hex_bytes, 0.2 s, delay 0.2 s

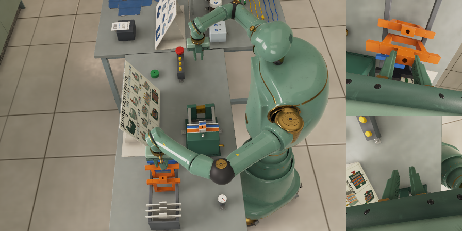R 33 1345 1315, 1 100 1, 100 -1 2, 20. L -152 1378 724, -1 100 0, -100 -1 -1, 32. Base. Camera 1584, -6 81 58, 100 7 0

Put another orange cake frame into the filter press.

800800800800800800D0869D6F1642800800800FFF800800800
